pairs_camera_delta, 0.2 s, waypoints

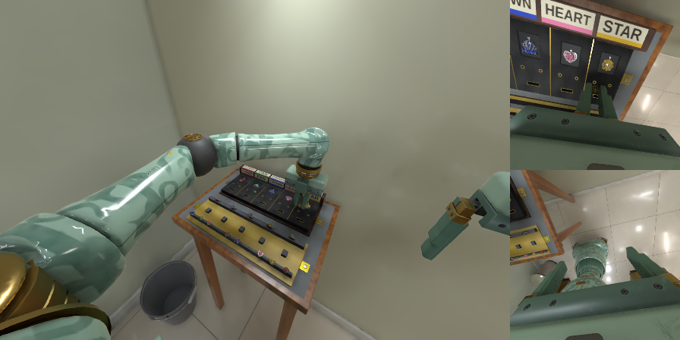R 294 126 208, 0 83 55, 84 29 -45, 110. L 149 108 554, -1 83 55, 84 30 -45, 14. Base. Head 32 34. Camera 435, 0 -83 -55

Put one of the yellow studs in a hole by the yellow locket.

R: position x=+0 y=+0 z=+0 | L: position x=+0 y=+2 z=+2 rotation rx=+0.2 ry=+0.1 rz=-0.1 grip=-10
